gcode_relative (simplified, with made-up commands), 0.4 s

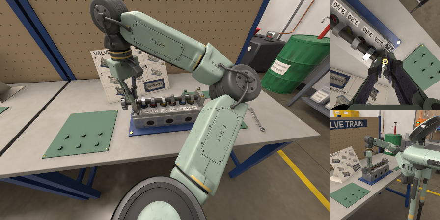R 606 78 187, 0 0 -100, -65 76 0, 11. Base. Head -7 45. Camera 237 -10 459, 70 -9 -70, -12 -99 0

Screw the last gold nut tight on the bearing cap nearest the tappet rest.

G91 G1 X0.0 Y-0.2 Z-6.3 A0.0 B0.0 C0.0 S8.1
